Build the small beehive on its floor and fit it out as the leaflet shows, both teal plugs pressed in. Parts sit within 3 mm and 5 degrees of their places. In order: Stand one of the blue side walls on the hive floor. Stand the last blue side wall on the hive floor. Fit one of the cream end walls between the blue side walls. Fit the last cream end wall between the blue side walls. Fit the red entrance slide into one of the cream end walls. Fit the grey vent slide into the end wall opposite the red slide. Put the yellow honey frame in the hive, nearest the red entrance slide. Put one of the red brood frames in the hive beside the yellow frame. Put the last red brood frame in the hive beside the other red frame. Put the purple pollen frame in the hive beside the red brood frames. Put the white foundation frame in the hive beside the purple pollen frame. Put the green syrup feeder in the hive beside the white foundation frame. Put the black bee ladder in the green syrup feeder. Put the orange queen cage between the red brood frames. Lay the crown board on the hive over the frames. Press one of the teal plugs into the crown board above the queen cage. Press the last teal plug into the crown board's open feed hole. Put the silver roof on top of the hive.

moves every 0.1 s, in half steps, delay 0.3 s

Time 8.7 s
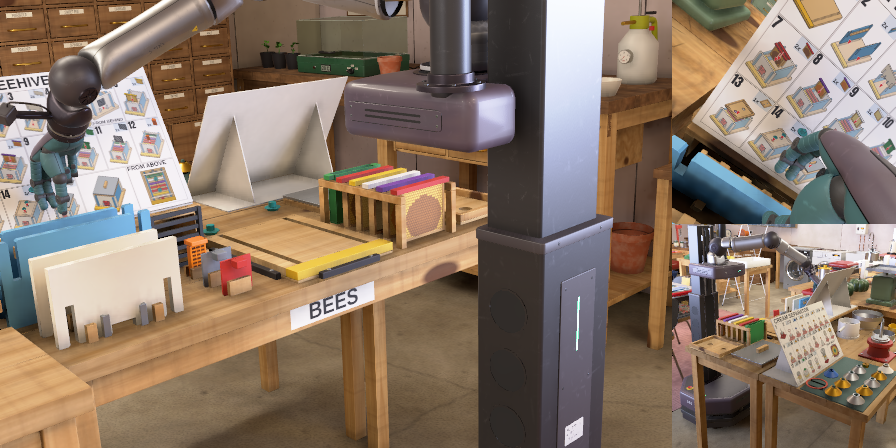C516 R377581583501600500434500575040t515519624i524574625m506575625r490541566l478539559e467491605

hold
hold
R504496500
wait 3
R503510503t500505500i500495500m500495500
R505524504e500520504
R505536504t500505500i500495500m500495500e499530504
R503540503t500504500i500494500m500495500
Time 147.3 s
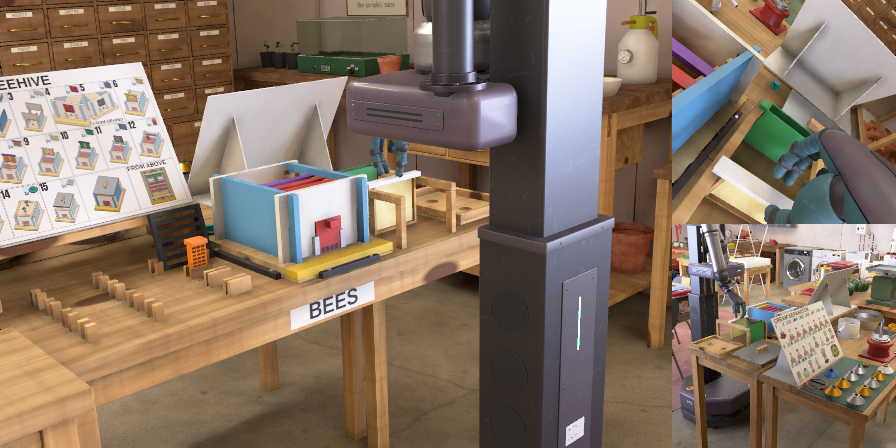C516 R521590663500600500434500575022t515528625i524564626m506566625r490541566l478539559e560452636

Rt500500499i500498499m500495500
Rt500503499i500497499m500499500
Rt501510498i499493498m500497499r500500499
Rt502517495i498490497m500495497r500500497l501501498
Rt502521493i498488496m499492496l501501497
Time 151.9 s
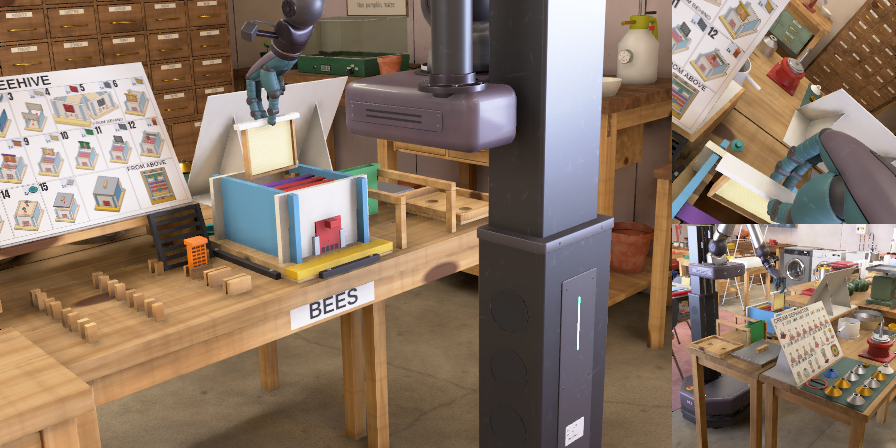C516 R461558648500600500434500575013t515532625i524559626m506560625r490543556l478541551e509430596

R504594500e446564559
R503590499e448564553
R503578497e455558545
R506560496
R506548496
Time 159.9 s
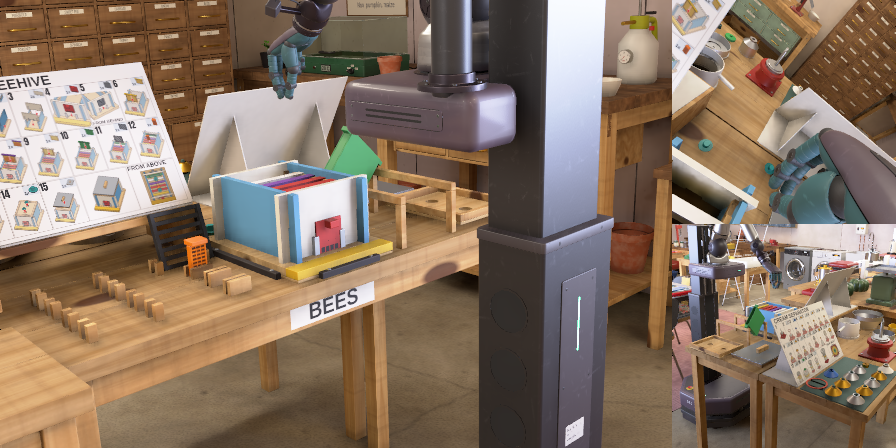C516 R470547663498600503434497575000t515541624i524553626m506553625r490540566l478539559e526426602

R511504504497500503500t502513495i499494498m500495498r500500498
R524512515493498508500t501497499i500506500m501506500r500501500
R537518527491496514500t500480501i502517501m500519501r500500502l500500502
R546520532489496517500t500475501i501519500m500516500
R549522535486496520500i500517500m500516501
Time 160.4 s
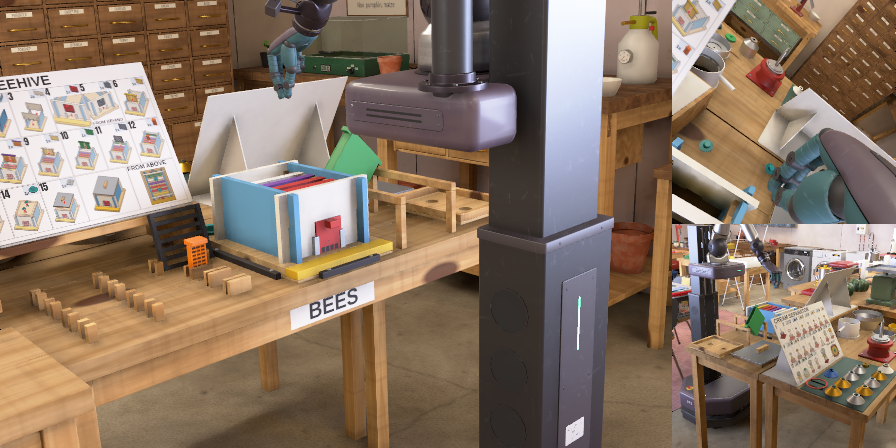C516 R470548663497600502434497575000t515544624i524551625m506552625r490540564l479539557e529427605

R553522537485496522500m500508500
R555522542485496522500i499504500
R557520542485496522500
R561522548485496524500
R568528553481494527500e704694537
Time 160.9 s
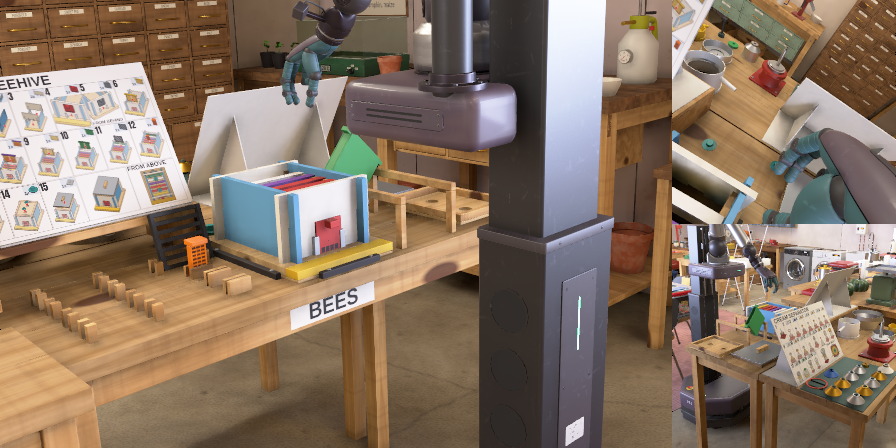C516 R479553669486599492432496573039t515520625i524574625m507574625r490540566l479539559e558439624

R575532558478494530500e682710515
R587540564474492535500e653724495
R597548572470492540500e620738481
R599562573470490540500e580728479
R593574566471492538500e535702485
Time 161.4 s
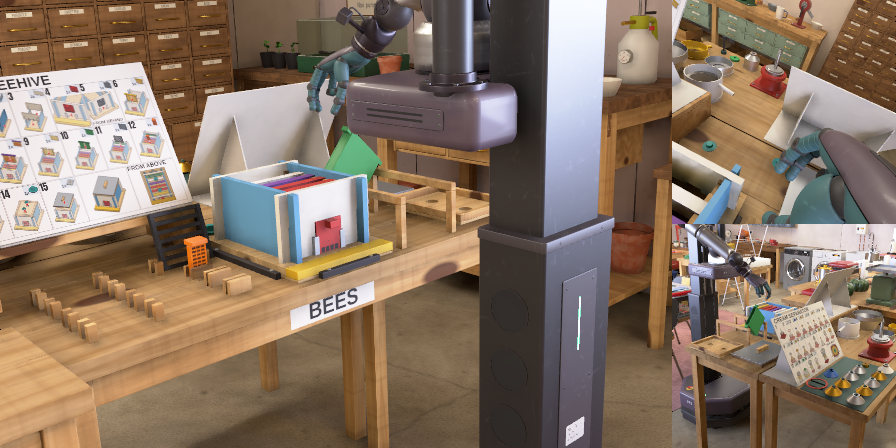C516 R492559680470593478430494571040t515519624i524574626m506574625r490540566l479539559e597477631

R568578547477492528500e505652493
R540572524486496516500
R516552508
hold
R501510498500500500500
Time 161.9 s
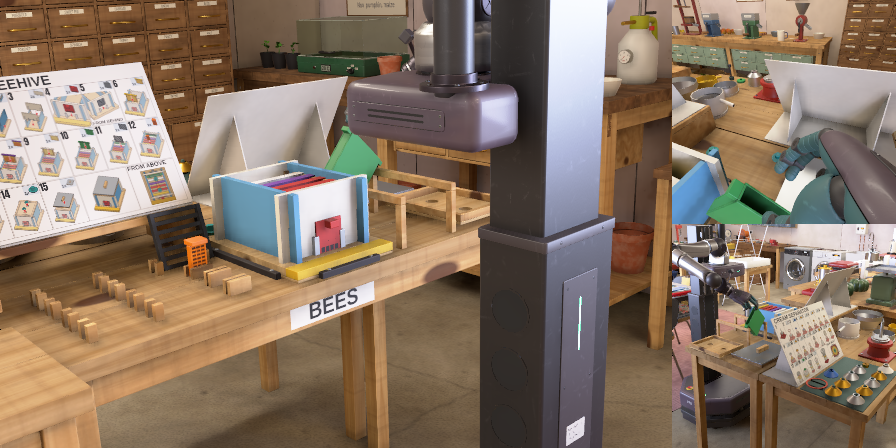C516 R509572693450576459428490569040t515519624i524574626m506574625r490540566l479539559e606514628

hold
hold
hold
R495506492t500507500i500495500m500495500
R488512487
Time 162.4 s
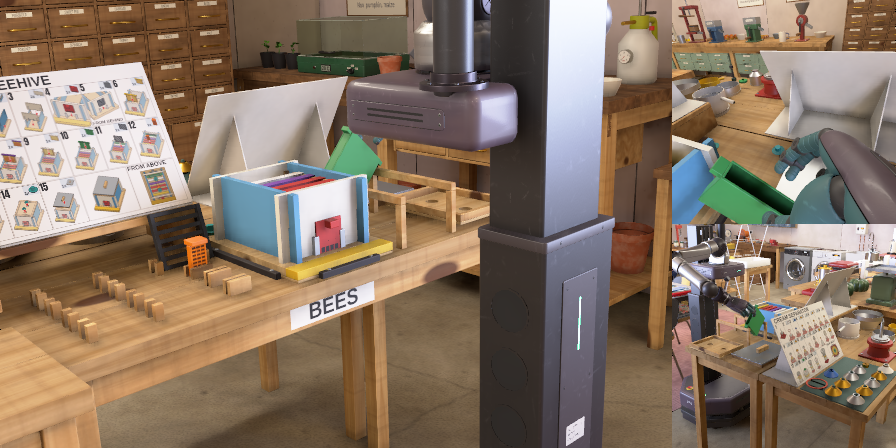C516 R510577693449575457428490569040t515519624i524574626m506574625r490540566l479539559e606517629

R483518483t500506500i500494500m500495500
R484518486t500505500i500494500m500495500
R489512489t500504500i500494500m500495500
Rt500504500i500494500m500495500
Rt499500500i500499500m500495500
Rm500498500
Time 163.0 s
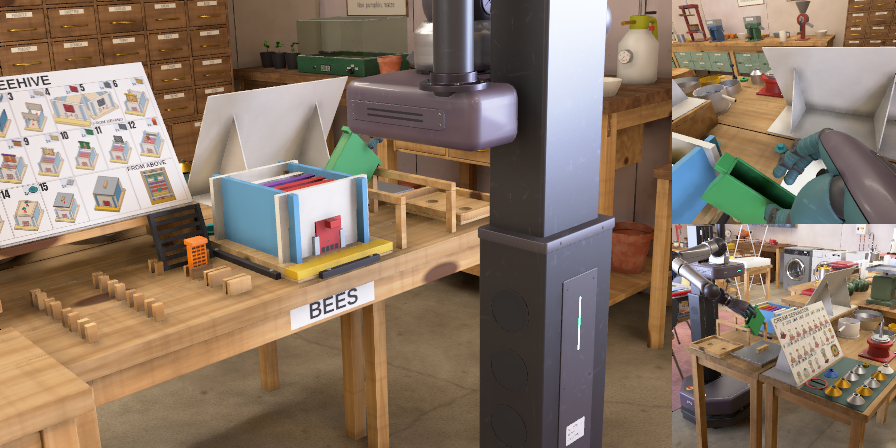C516 R508580691449575457428490569024t515527625i524566626m506567625r490540566l479539559e605519629

Rt500508498i499496499m500498499
Rt502516496i499492498m500496498r500500497l500500498
Rt502520494i499490497m499493497
Rt502518495r500500497l501500497
Ri498490497m499492497r500500497
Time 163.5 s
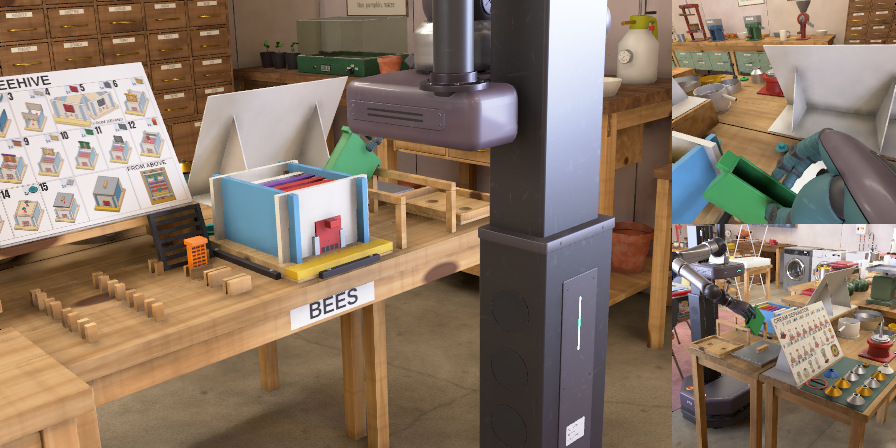C516 R508581691449575457428490569020t515528625i524563626m507564625r490540566l479539559e605519629

Rm500492497r500500497l501501498
Rr500500497l500500498
hold
R497498497r500501497l500500498
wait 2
Rt501509498i500495499m500496499
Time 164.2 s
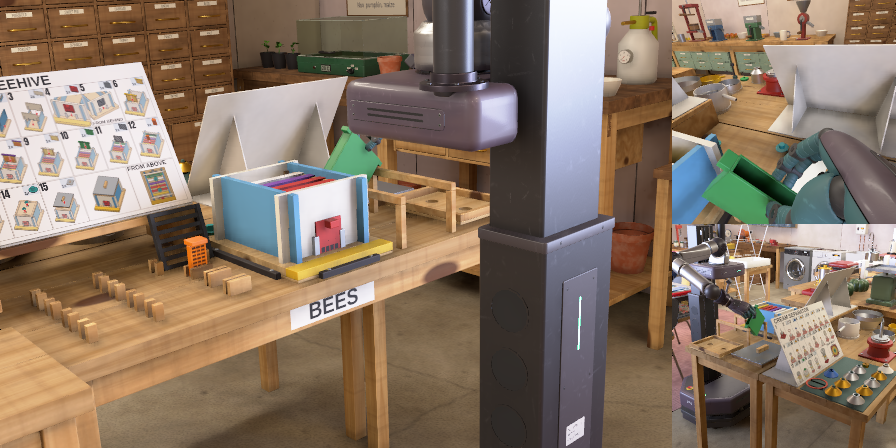C516 R507581691449575457428490569019t515529624i523563626m506563625r490540558l479540553e605519629

Rt501500500i500501500m500499500r500499501l500500501
Rt500498500i500502500m500502500
R500500496t500496500i500504500m500504500
Ri500504500m500505500
Ri500504500m500503500r500500501
Rr500500502l500500502
Rr500500505l500500503
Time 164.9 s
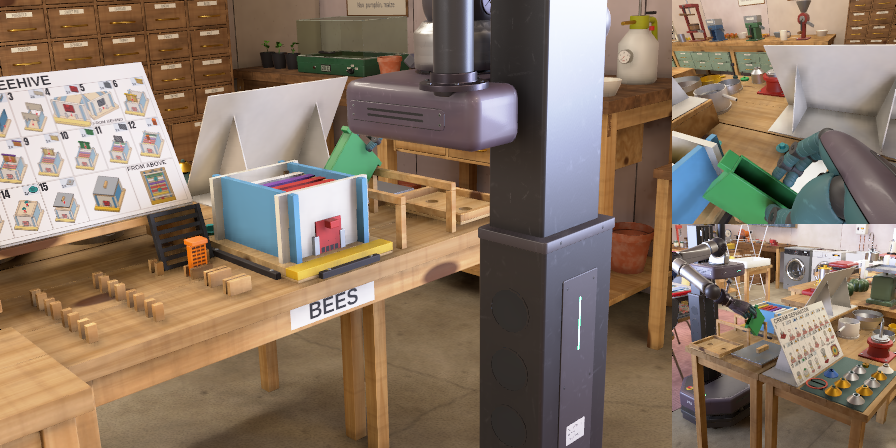C516 R507581691449575457428490569027t515525625i524567626m506567625r491540559l478540554e605519629

R499498497499500502500r500501504l500500503
R499500497t500501500r499501503l500500502
R499502497497502501500r500500502l500500502
Rm500501500r500500502
R499500497r500500502
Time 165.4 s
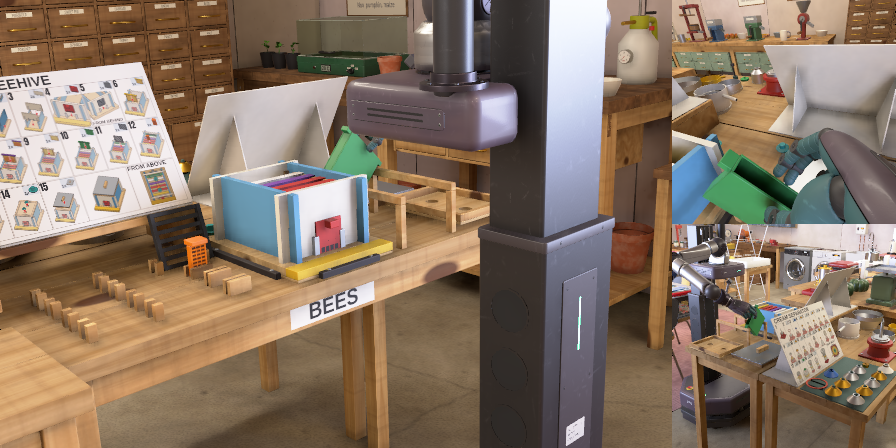C516 R507581691449574457428490569029t515524625i524569626m506568625r490540564l478540557e605519629

Rl501499501
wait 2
R499498497500498500500t500506500i500494500m500495500
hold
R498498499502498501500t500506500i500493500m500495500
Rt500500499i500498500
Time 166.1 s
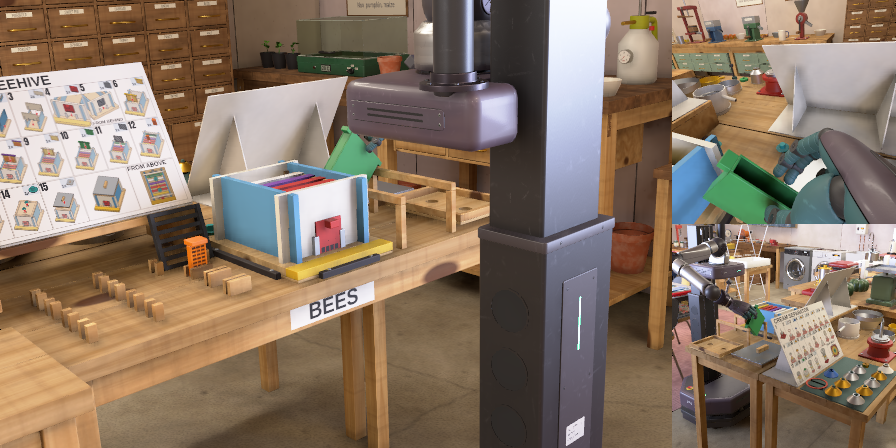C516 R507581691448574457429491569026t515526625i524568626m507568625r490540566l479539559e605519629

Rt501508498i499496499m500497499r500500499
Rt502515496i499493498m499495498r500500497l500500498
Rt502520494i499491497m499493497l501500497
Rr500500497
Ri498489496m500492496r500500497l501501497
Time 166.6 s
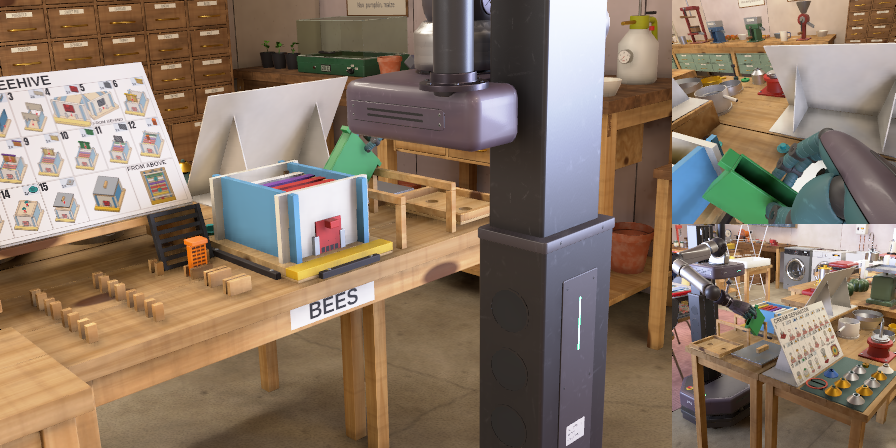C516 R507581691448574457428490569020t515529625i524564626m506564625r490540565l479539559e605520629

Rm500492497r500500497
R501494498r500500497l500500498
R503484499i499490497r500500497l500500498
R501472496504500495500
R498460493511502489500
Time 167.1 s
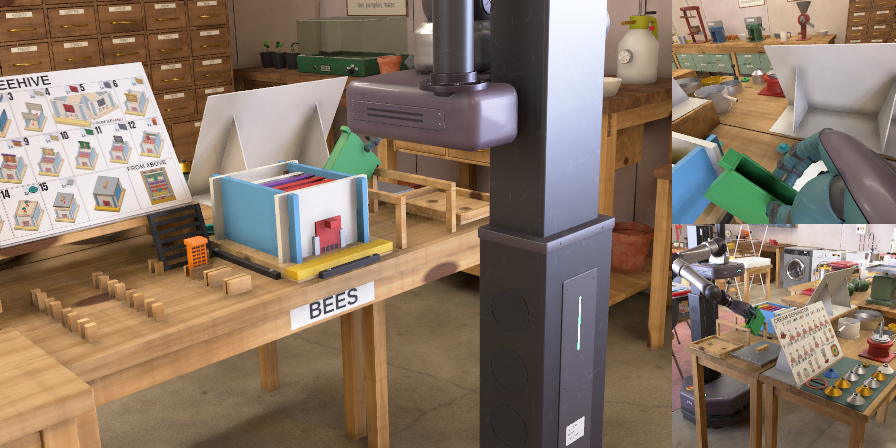C516 R507581691448574457428490569019t515530624i523564626m506564625r490540560l479540554e605520629

R495450490518504481500r500501498l500501498
R490442486524506475500
R489440483528506470500e503376497
R486440480531508469500r499501499l500501499e488356498
R482442479532508467500e466338500
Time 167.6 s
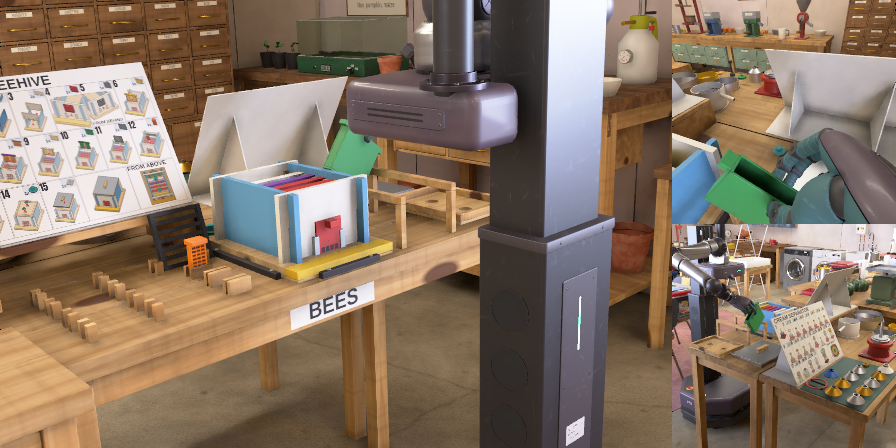C516 R507574691455582464428491569019t514530624i524564626m506564625r491541557l479541552e607508629

R479444477532508467500e441320499
R476448474530506466500r500502499e405306497
R472452472528508466500e367296489
R472456472527508467500e334300477
R473458475526508469500e315322463
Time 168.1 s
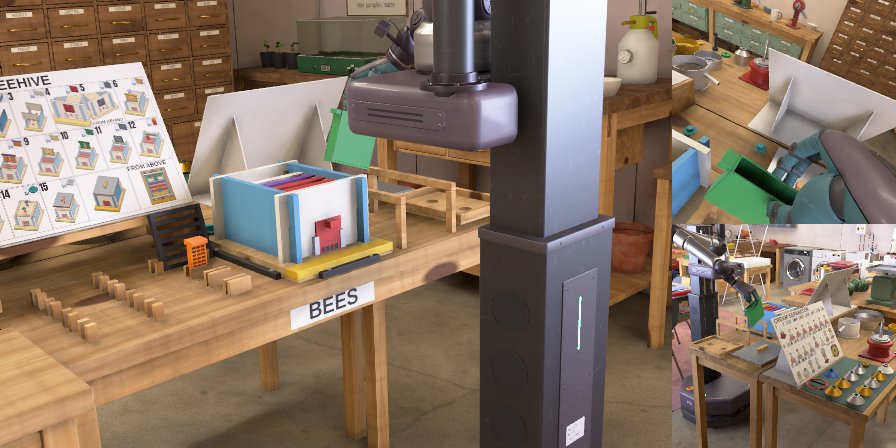C516 R504563688475596486430492571019t515530624i524564626m506564625r490542556l478542551e598474629

R479462482522506474500e331362456
R485468488515504482500
R492478493511502489500
hold
hold
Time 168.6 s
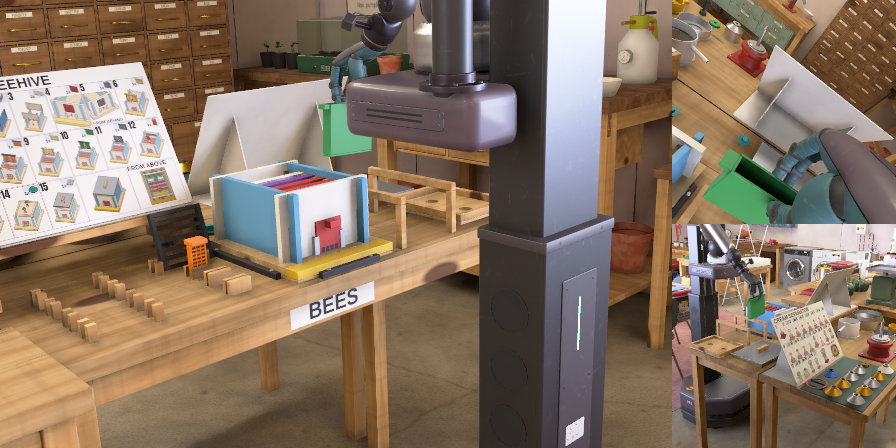C516 R499556684494600503432494573019t515530624i524564626m506564625r490543556l478542551e566440623

hold
hold
hold
hold
R479490482500502500500
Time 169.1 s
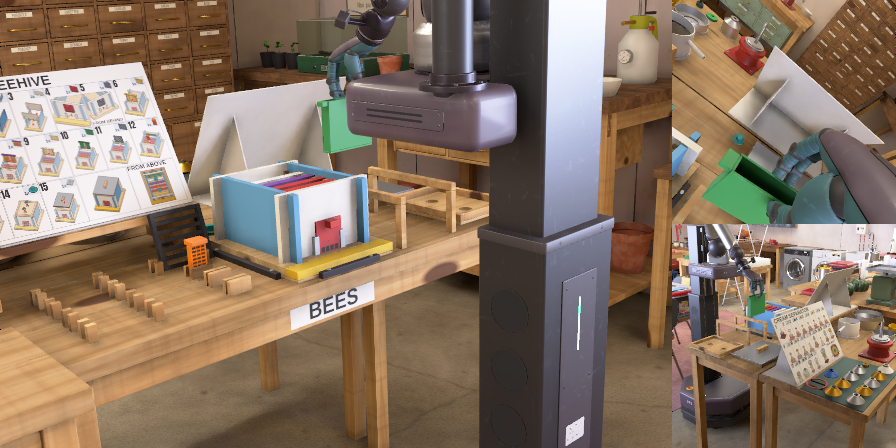C516 R499554684497600505432494573019t515530624i524564626m506564625r490543556l478542551e560437621

R456486464
R427488443
R409494430
R397498421500502500500e356470446
R393498420501502498500
R392500417
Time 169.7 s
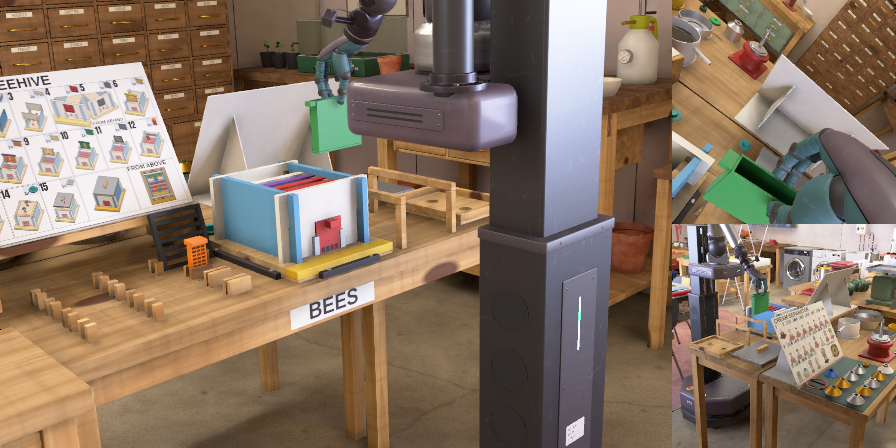C516 R489553676497600505433495574019t515530624i524564626m506564625r490543556l478542551e545432616

R392502417501502498500
R393502420
R400504424
R424514442
R451524460
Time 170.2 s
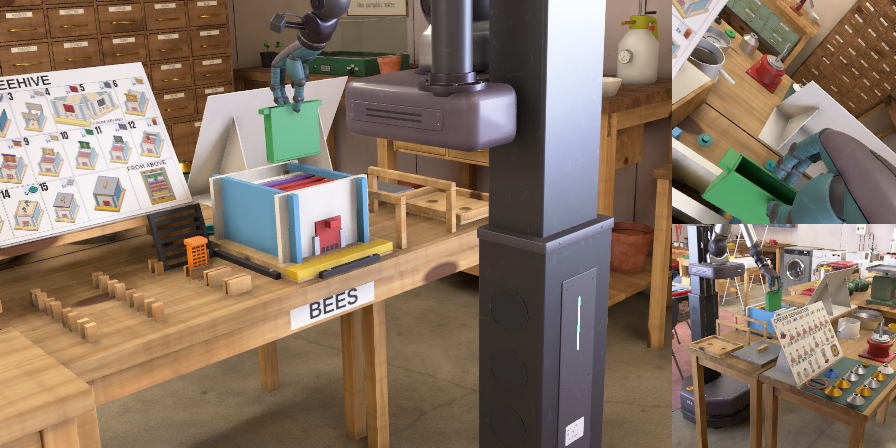C516 R467554660498600505434495575019t515530624i524564626m506564625r490543556l478542551e517429602

R477522481
hold
hold
hold
hold
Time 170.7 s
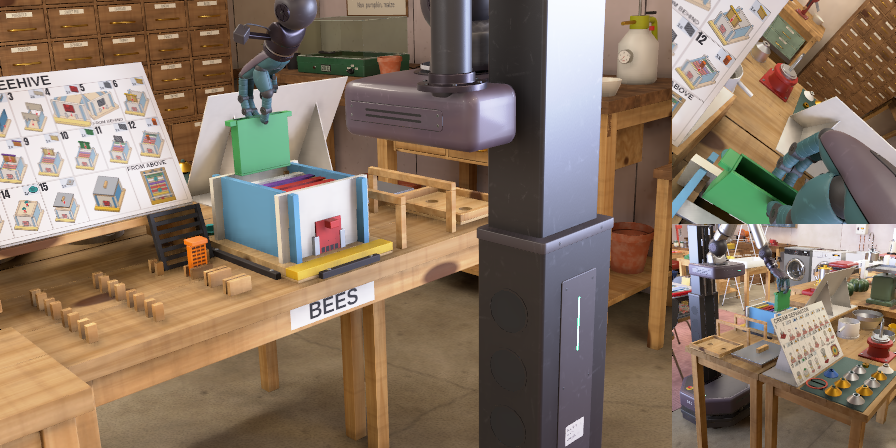C516 R456558652498600505434495575019t515530624i524564626m506564625r490543556l478542551e505432595

hold
hold
R504498500
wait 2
R504512501
R506528502500502500500
R506554502
R504576501
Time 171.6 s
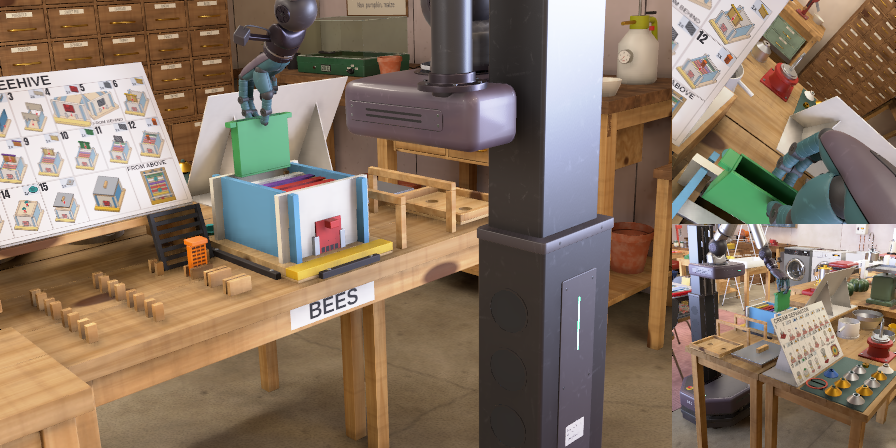C516 R457558652498600505434495575019t515530624i524564626m506564625r490543556l478542551e504432595

R503594499
R503598499
R507584494
R510562491
R510542491
